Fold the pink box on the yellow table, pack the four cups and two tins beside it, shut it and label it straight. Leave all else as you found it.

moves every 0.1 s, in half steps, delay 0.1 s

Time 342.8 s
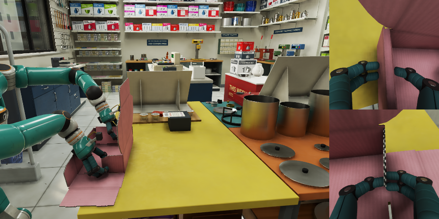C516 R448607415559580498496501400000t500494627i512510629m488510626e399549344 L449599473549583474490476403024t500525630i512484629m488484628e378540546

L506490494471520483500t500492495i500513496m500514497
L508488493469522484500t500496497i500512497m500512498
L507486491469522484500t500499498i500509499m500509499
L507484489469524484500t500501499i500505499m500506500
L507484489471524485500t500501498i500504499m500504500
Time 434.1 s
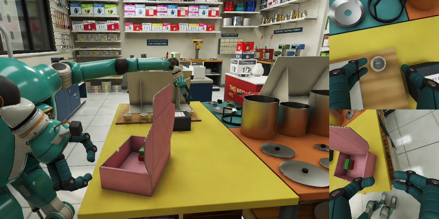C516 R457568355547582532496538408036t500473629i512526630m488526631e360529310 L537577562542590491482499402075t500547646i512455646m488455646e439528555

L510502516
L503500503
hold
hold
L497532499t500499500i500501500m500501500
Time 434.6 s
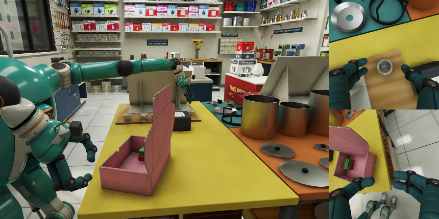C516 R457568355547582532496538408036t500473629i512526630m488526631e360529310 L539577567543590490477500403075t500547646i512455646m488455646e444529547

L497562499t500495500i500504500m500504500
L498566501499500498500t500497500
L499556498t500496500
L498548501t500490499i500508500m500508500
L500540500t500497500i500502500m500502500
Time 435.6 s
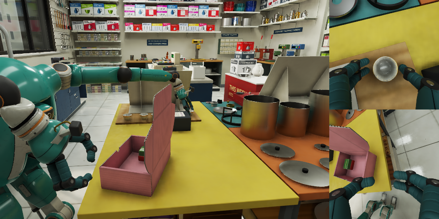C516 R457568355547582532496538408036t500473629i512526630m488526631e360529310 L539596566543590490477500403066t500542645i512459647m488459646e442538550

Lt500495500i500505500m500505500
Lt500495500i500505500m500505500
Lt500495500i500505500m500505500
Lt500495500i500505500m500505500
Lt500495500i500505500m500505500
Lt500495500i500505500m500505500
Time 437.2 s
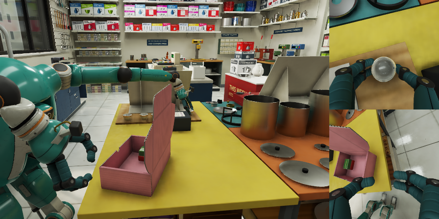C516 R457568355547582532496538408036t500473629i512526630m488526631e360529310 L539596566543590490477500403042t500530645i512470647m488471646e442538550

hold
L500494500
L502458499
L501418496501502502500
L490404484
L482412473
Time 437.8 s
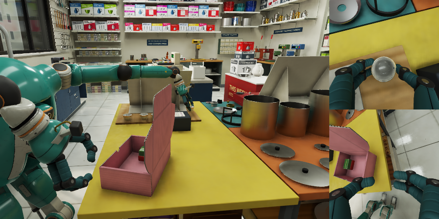C516 R457568355547582532496538408036t500473629i512526630m488526631e360529310 L539587566543590490476500403042t500530645i512471647m488471646e442534550

L472446457e455452548
L465478438e455466548
L459494434e457474541
L453494423e460476536
L442492402
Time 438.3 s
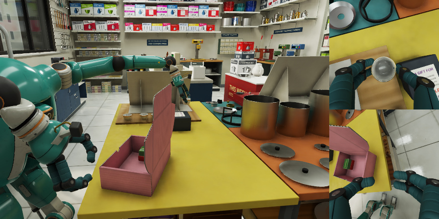C516 R457569355547582532496538408036t500473629i512526630m488526631e360529310 L531574553542590490476501403042t500530645i512471647m488471646e431523562

L430500387
L427498379
L427498378
L426498376
L427498378
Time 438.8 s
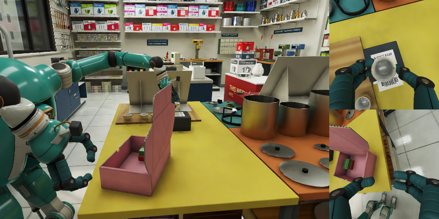C516 R457568355547582532496538408036t500473629i512526630m488526631e360529310 L512573523543590490476501403042t500530645i512471647m488471646e423518568

L426498376498502501500e526498478
L430498374e537498468
L438498374e553504451
L449500374e564510437
L464498381
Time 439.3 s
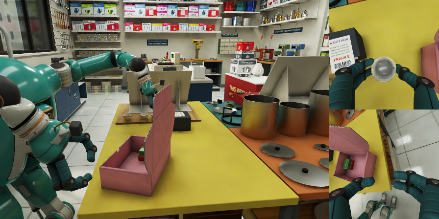C516 R457568355547582532496538408036t500473629i512526630m488526631e360529310 L492573488543590490475500403042t500530645i512471647m488471646e432518561

L479500388
L490500389
L498502393
L500500392e543502402
L499500390
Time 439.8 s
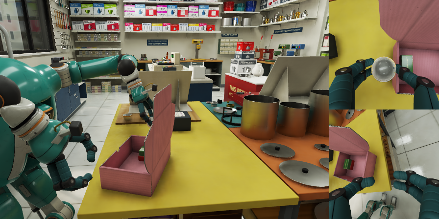C516 R457568355547582532496538408036t500473629i512526630m488526631e360529310 L486573457542590490475500403042t500530645i512471647m488471646e449521537

L499500390
L500502392
L500500392
L500504394499502498500
L500518400
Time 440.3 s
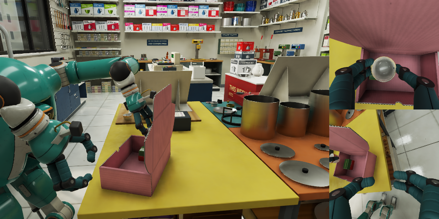C516 R457568355547582532496538408036t500473629i512526630m488526631e360529310 L486573426542590490475500403042t500530645i512471647m488471646e456522507

L499536420
L499560456
L500580487
L500584500
L499574503
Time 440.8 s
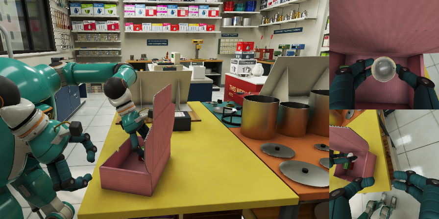C516 R457568355547582532496538408036t500473629i512526630m488526631e360529310 L485586409542590490475501403042t500530645i512471647m488471646e455530490

L499556503
L500536500
L500516500
hold
hold
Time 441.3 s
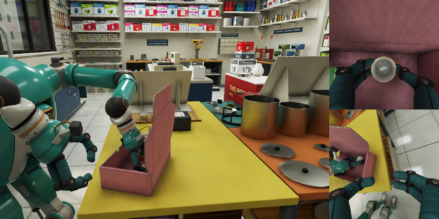C516 R457568355547582532496538408036t500473629i512526630m488526631e360529310 L485599409542590489475500403041t500529645i512471647m488472646e455537490

Lt500496500
Lt500498500i500502500m500501500
Lt500501500i500499500m500499500
Lt500502500i500498500m500498500
Lt500503500i500496500m500497500
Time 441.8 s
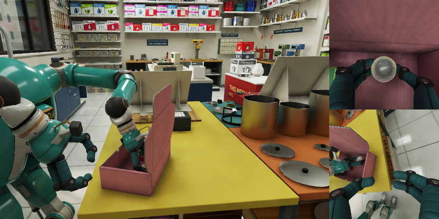C516 R457568355547582532496538408036t500473629i512526630m488526631e360529310 L485599409542590489475500403042t500530645i512471647m488472646e455537490

Lt500504500i500495500m500495500
Lt500504500i500495500m500495500
Lt500504500
hold
Lm500498501
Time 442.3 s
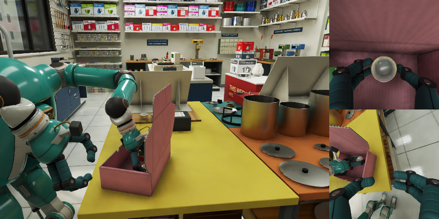C516 R457568355547582532496538408036t500473629i512526630m488526631e360529310 L485599409542590489475500403053t500535645i512465647m488466646e455537490

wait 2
L500498500
L500468500
L500428500
L501408502
L501408504
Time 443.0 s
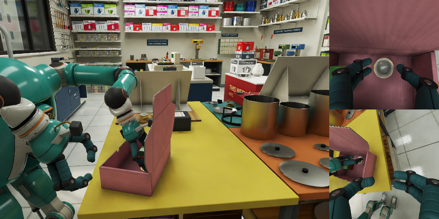C516 R457568355547582532497538408036t500473629i512526630m488526631e360529310 L485589409542590489475500403055t500536645i512465647m488464647e455533490

L500424536501500502500
L501446580501500504500
L502470614502500506500
L502488629e493484624
L502498635502498506500e483490629
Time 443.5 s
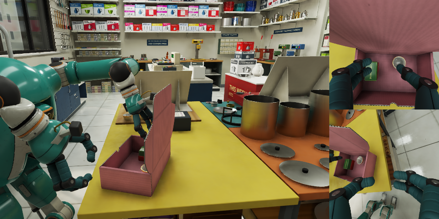C516 R457568355547582532497539408036t500473629i512526630m488526631e360529310 L486573429540591489475500403055t500536645i512465647m488464647e456523506

L502500635503498508500e471494627
L500498636503500508500e459490623
L500498636502500506500e448490621
L497500635502500506500e438486611
L493502634503500508500
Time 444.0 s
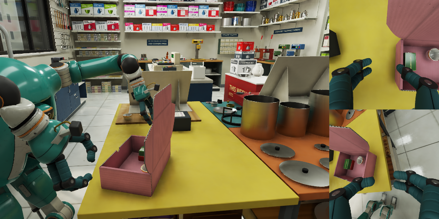C516 R457568355547582532497539408036t500473629i512526630m488526631e360529310 L486573467536593491475500403055t500536645i512465647m488464647e446520541

L488502632503498509500
L481506626501498510500
L476506623501500510500
L473508620504500511500
L471508621504498511500
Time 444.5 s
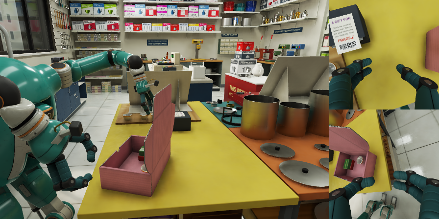C516 R457568355547582532497539408036t500473629i512526630m488526631e360529310 L481574502528596492475500403055t500536645i512465647m488464647e424516567

L472508623502498512500
L472508623502500512500
L469508621504500511500
L471508621504498511500
L472508618504498511500e445486511
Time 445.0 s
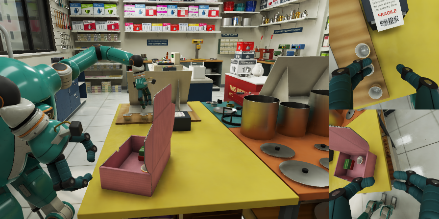C516 R457568355547582532497539408036t500473629i512526630m488526631e360529310 L473576536518598495476500403055t500536645i512465647m488464647e401509577

L480506580503500508500
L492502531
L499500504
hold
hold
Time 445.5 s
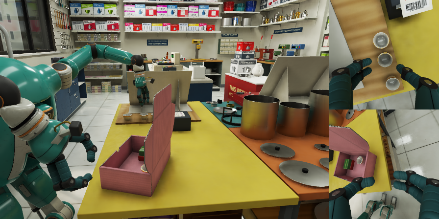C516 R457568355547582532496538408036t500473629i512526630m488526631e360529310 L470577550514599497477500403055t500536645i512465647m488464647e393506579

hold
L499532496t500506500i500494500m500495500
L497562492501500502500
L498566494
L501556497i500498500
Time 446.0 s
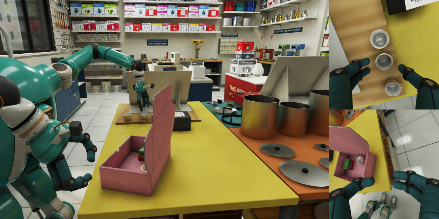C516 R457568355547582532496538408036t500473629i512526630m488526631e360529310 L469586549513599497477500403064t500541645i512460647m488461647e395507579

L499548498
L499538498
L498522501
hold
L500500500
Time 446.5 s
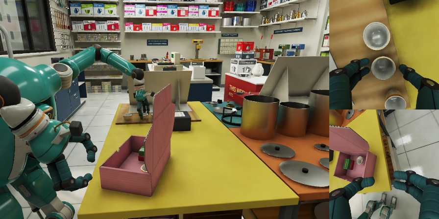C516 R457568355547582532496538408036t500473629i512526630m488526631e360529310 L469596549513599497477500403066t500542645i512459647m488460647e398509578

hold
Lt500496500i500504500m500504500
Lt500495500i500505500m500505500
Lt500495500i500505500
Lt500495500i500505500m500505500
Lt500495500i500505500m500505500
Lt500495500i500505500m500505500
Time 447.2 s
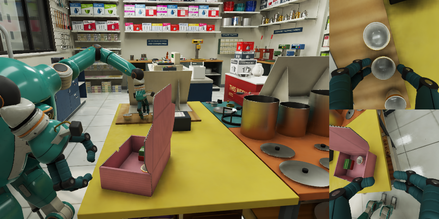C516 R457568355547582532496538408036t500473629i512526630m488526631e360529310 L469596549513599497477500403056t500537645i512464647m488464647e398509578

Lt500495500i500505500m500506500
Lt500495500i500505500m500506500
Lt500495500i500505500m500506500
Lt500498500i500505500m500506500
Lt500498499i500502499m500502499
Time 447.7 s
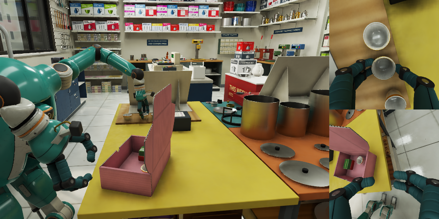C516 R457568355547582532496538408036t500473629i512526630m488526631e360529310 L469596549513599497477500403042t500530646i512470647m488472647e398509578

Lt500494499i500504499m500504499
Li500503499
Lt500493499i500504499m500504499
hold
Lm500505499
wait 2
L500494500
L500458500
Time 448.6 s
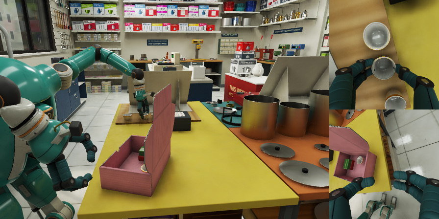C516 R457568355547582532496538408036t500473629i512526630m488526631e360529310 L469596549513599497477500403041t500530646i512471647m488472647e398509578

L501420497
L503404486499500498500
L509412467
L521442422
L532474382
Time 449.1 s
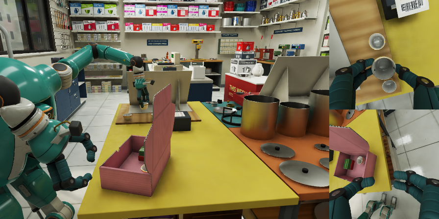C516 R457568355547582532497538408036t500473629i512526630m488526631e360529310 L470577545514599497477500403041t500530646i512471647m488472647e395507578

L537492366500502500500
L537496359e609532455
L535496360
L536496362
L529500362
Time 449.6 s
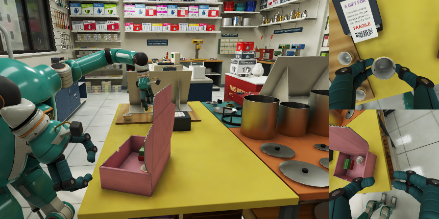C516 R457569355547582532496538408036t500473629i512526630m488526631e360529310 L479573510514599497476500403041t500530646i512471647m488472647e422515568

L521498363
L507498372e572508411
L494498381
L482500390
L475502394
